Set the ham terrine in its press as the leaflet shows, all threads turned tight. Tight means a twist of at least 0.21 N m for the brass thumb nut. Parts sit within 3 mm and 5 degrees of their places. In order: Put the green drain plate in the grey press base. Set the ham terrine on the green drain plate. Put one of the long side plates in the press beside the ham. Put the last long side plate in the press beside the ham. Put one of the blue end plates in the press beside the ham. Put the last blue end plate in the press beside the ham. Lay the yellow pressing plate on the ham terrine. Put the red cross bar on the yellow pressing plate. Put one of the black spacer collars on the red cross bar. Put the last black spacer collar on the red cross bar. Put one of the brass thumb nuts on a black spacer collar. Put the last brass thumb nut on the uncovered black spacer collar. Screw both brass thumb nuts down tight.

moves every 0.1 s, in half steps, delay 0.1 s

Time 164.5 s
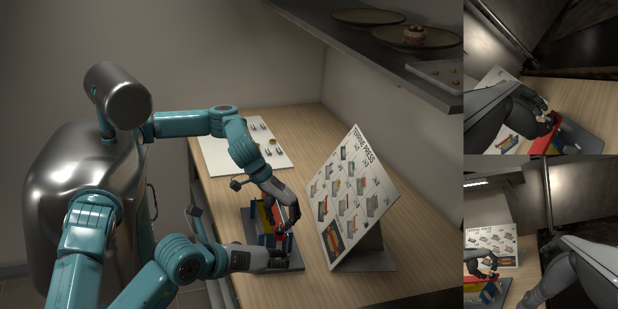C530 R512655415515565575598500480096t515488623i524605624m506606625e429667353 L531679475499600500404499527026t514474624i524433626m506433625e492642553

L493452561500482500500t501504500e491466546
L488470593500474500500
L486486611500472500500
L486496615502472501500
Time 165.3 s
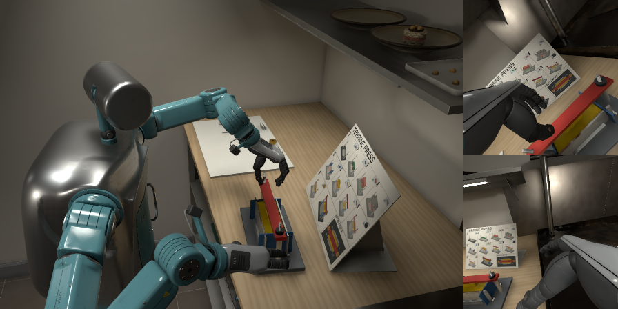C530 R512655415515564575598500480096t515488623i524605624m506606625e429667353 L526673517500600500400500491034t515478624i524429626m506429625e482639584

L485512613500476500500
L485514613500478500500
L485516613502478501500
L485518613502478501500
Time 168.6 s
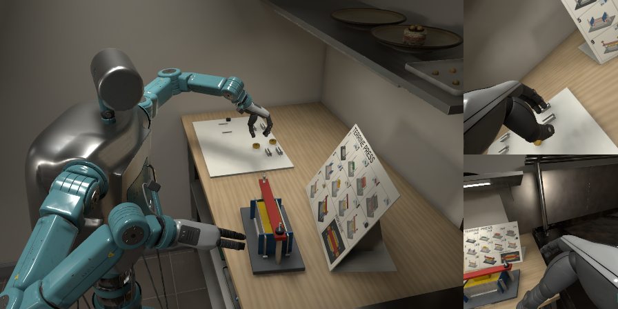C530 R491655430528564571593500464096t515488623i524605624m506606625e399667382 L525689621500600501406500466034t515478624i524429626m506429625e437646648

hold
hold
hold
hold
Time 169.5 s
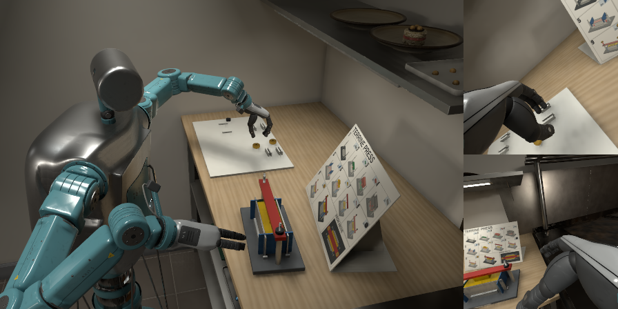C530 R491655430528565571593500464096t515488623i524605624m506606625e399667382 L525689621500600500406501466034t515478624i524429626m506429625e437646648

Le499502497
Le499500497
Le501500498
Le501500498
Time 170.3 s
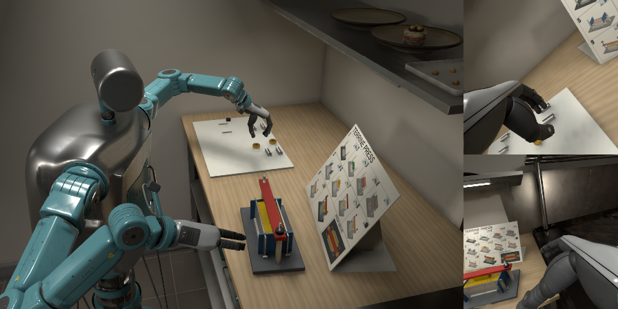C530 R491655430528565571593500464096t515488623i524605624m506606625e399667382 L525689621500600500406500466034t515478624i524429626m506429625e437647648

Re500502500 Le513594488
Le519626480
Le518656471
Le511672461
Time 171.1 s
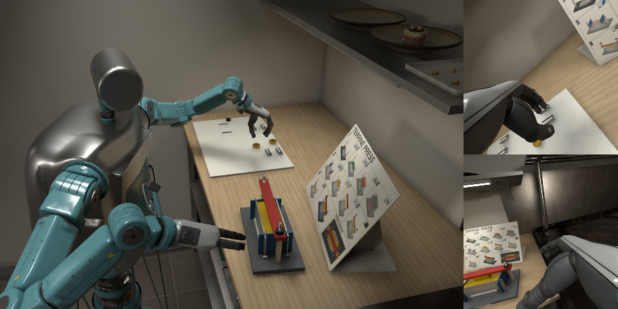C530 R491655430528565571593500464096t515488623i524605624m506606625e399667383 L524690621500600500406500466034t515478624i524429626m506429625e445682636

Le538554444
Le525534460
hold
hold
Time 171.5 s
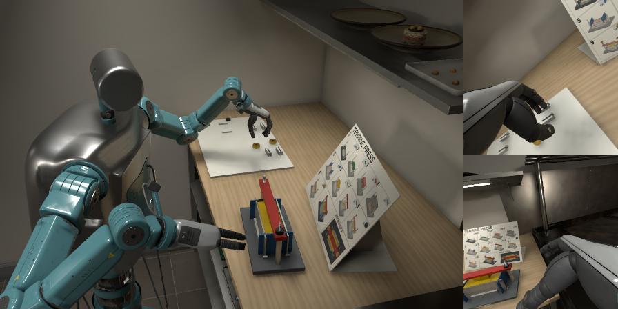C530 R491655430528565571593500464096t515488623i524605624m506606625e399667383 L524689621500600500406500466034t515478624i524429626m506429625e450690628

hold
L496498516e487490516
L488496536500498500500e472480532
L478494565500494500500e461482532
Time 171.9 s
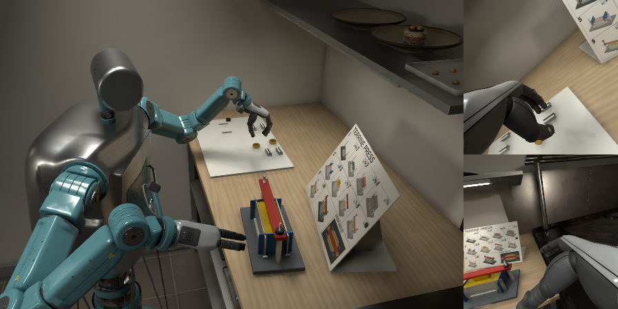C530 R491655430528564571593500464096t515488623i524605624m506606625e399667383 L523689624500600501406500466034t515478624i524429626m506429625e448688631

L471496583500492500500
L468498595500490500500
L466502601500490500500
L465502602500488500500
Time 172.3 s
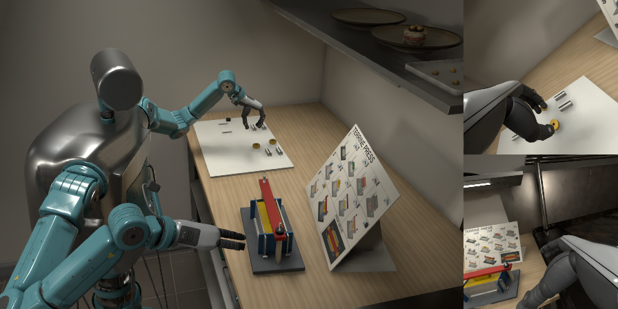C530 R491655430528564571593500464096t515488623i524605624m506606625e399667383 L517688644500600500408500460034t515478624i524429626m506429625e439687635

L465504604502486501500
L465506604502486501500
L465508602502486501500
L465508602500486500500
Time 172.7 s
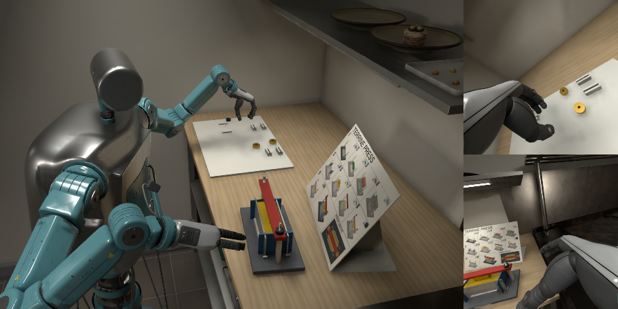C530 R491655430528564571593500464096t515488623i524605624m506606625e399667383 L509690666500600500413500451034t515478624i524429626m506429625e434685637

L465510602500486500500
L466512601502486501500
L466514601502486501500
L466516601502486501500
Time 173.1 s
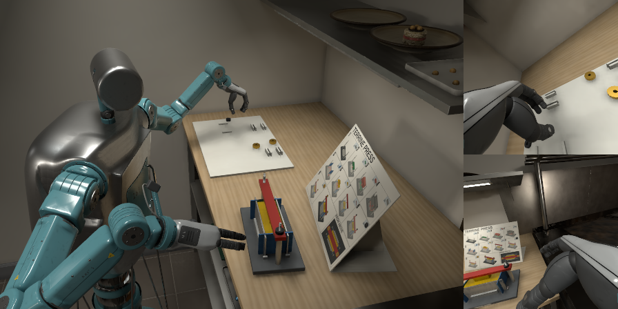C530 R491655430528564571593500464096t515488623i524605624m506606625e399667383 L502692688500600499418500442034t515478624i524429626m506429625e432682640

L466520601502484501500
L469526600502484501500
L470530596502486501500
L474536580502488501500
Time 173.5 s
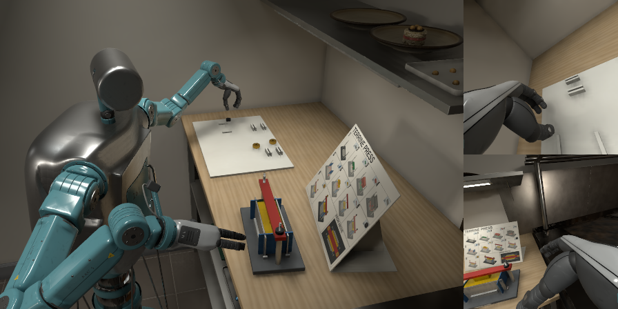C530 R491655430528564571593500464096t515488623i524605624m506606625e399667383 L495697709500600499425499434034t515478624i524429626m506429625e433675643

L480540561503492499500
L488538534503494499500
L497530514
L501516503
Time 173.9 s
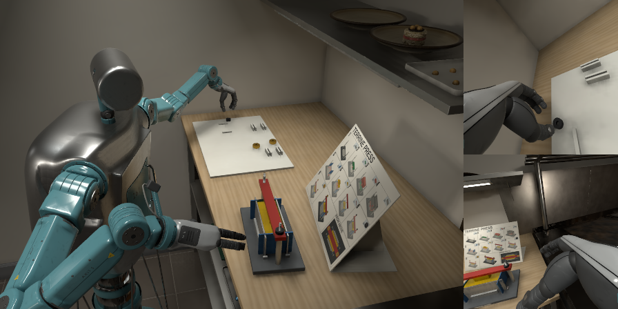C530 R491655430528564571593500464096t515488623i524605624m506606625e399667383 L492705717500600500428500431034t515478624i524429626m506429625e435672644

hold
hold
hold
L503520499
L503536499
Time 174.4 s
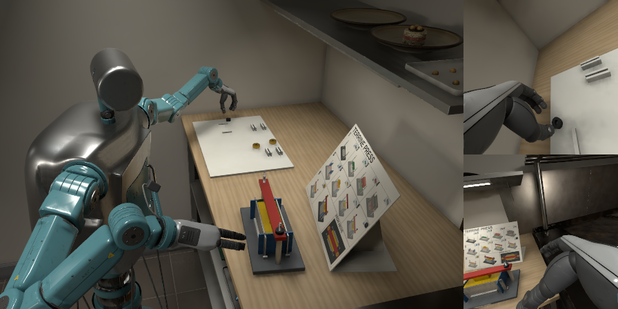C530 R491655430528565571593500464096t515488623i524605624m506606625e399667383 L492706717500600500428501430034t515478624i524429626m506429625e435673644

L502542501
L502536501499502502500
L500530500
L500522500500500500500t500497500i500504500m500503500
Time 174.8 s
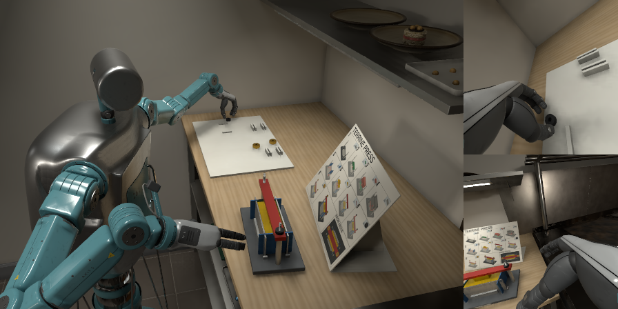C530 R491655430528565571593500464096t515488623i524605624m506606625e399667383 L492714717499600500428499431034t515478624i524429626m506429625e436675643

L500516500t500495500i500506500m500505500
L500510500t500495500i500506500m500505500
Lt500495500i500506500m500505500
Lt500496500i500507500m500505500
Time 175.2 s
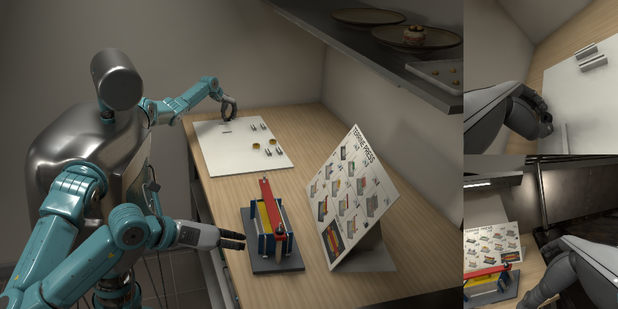C530 R491655430528564571593500464096t515488623i524605624m506606625e399667383 L492716717500600500428500431024t515473624i524434626m506434625e436676642

Lt500496500i500507500m500505500
Lt500496500i500507499m500505500
Lt500501500i499502499m500506500
Lt500496499i499504499m500501499
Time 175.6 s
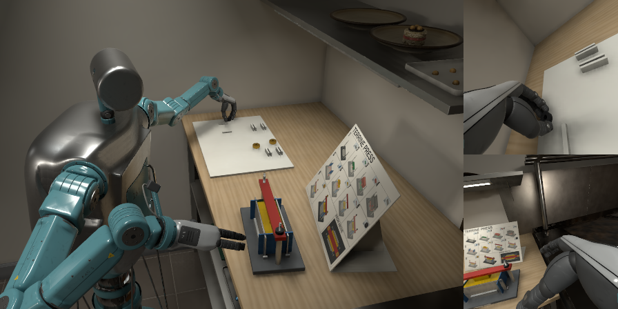C530 R491655430528565571593500464096t515488623i524605624m506606625e399667383 L493716718500600500428500431017t515471625i525439626m506439626e436676642

Lt501490497i498506498m500503498
Lt502484495i499509497m500504497
L499504497t502484495i498509497m500506497
L500490496
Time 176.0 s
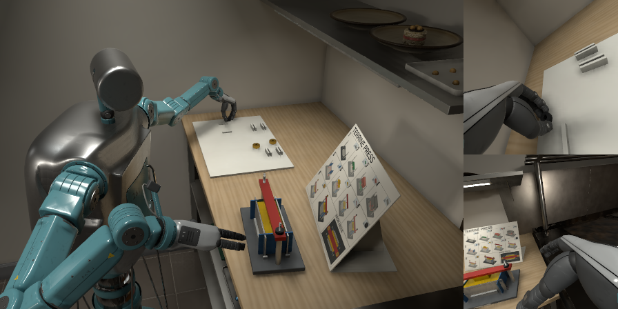C530 R491655430528564571593500464096t515488623i524605624m506606625e399667383 L492716717500600500428500431015t515470624i525439626m506440625e435676642

L503472486498502499500i498509497
L507456462500506500500
L512452434500512500500
L513454413500514500500
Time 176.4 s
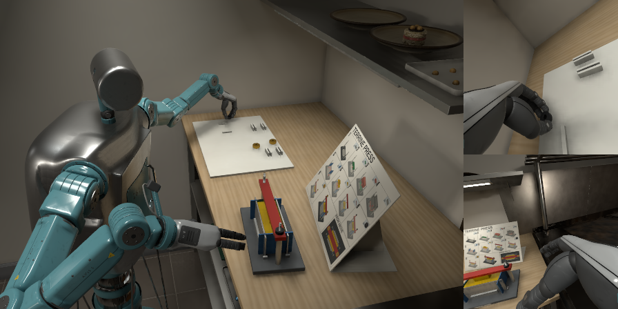C530 R491655430528565571593500464096t515488623i524605624m506606625e399667383 L493710712500600500426500433015t515469624i524439626m507440625e432680641

L516456401497516501500
L518460395497518501500
L519462393498518499500
L520466392498518499500
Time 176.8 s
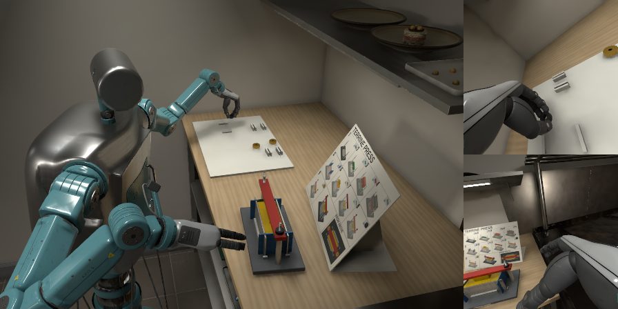C530 R491655430528565571593500464096t515488623i524605624m506606625e399667383 L497701691500600500418500442015t515469624i524439626m507440625e428688637

L520468392497518501500
L520468392497520501500
L521470390498520499500
L521470390498518499500
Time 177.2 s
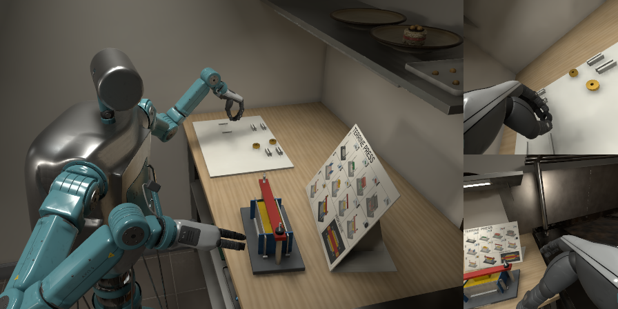C530 R491655430528565571593500464096t515488623i524605624m506606625e399667383 L501694668500600500411500454015t515469624i524439626m507440625e429691635

L521470390497518501500e503490508
L521470390497520501500e490468526
L519474389500520500500e493460529
L519474389498518499500e504454527
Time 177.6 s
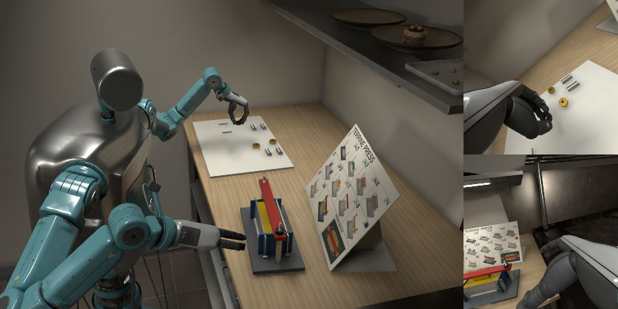C530 R491655430528565571593500464096t515488623i524605624m506606625e399667382 L505688645500600501406500466015t515469624i524439626m507440625e429686638

L521474390497518501500e515448527
L522474390497520501500e527444524
L521476388498520499500
L521476390498518499500
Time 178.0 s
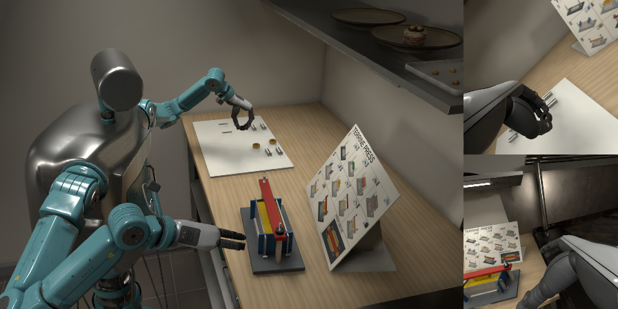C530 R491655430528565571593500464096t515488623i524605624m506606625e399667383 L509683622499600501402499479015t515469624i524439626m507440625e434675643

L519478393498518499500e553444506
L519480400498518499500e563464493
L518480402496516499500e574488476
L519480398496516499500e587502461
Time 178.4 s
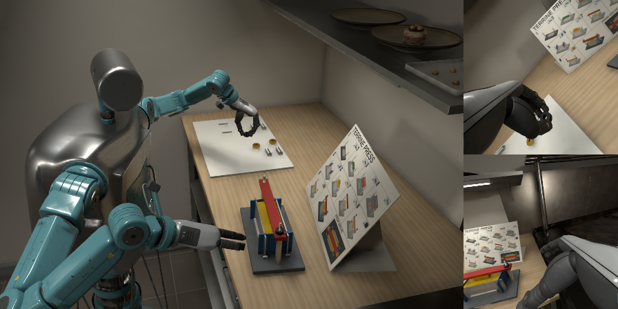C530 R491655430528565571593500464096t515488623i524605624m506606625e399667383 L513679600499600501400500492015t515469624i524439626m507440625e447666642

L520480392498518499500e592498453
L521482388500520500500e589486450
L521482390500520500500e584474447
L520484392498518499500e576472444
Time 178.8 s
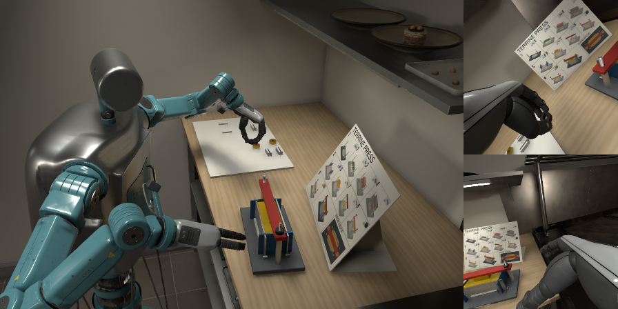C530 R491655430528565571593500464096t515488623i524605624m506606625e399667383 L517675577500600500400500505015t515469624i524439626m507440625e466664631

L521486390498518499500e571470440
L519490389498518499500e565476434
L519494389498518499500e561488423
L517500399498518499500e549498425
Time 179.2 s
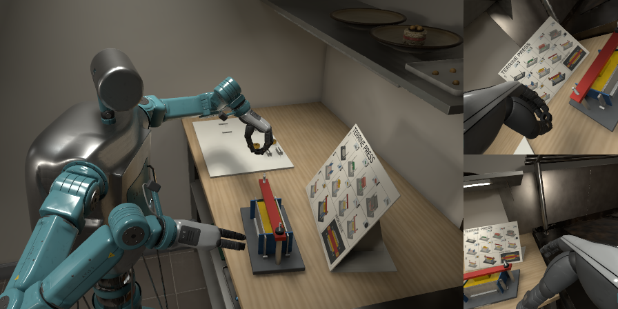C530 R491655430528565571593500464096t515488623i524605624m506606625e399667383 L521672553500600500402500518015t515469624i524439626m507440625e481659617

L516508412500516500500
L510516437500510500500
L504522467498506499500
L502520490
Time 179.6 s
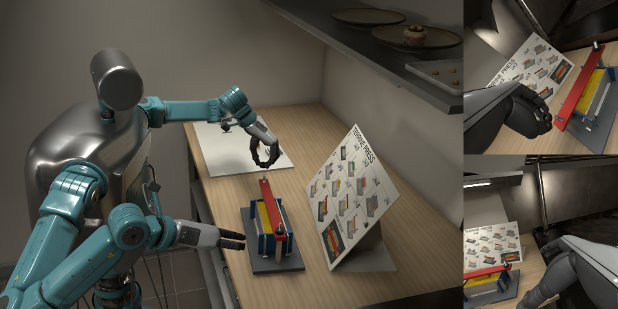C530 R491655430528565571593500464096t515488623i524605624m506606625e399667383 L524674537499600500404499527015t515469624i524439626m507440625e486661606

hold
hold
hold
L503506499
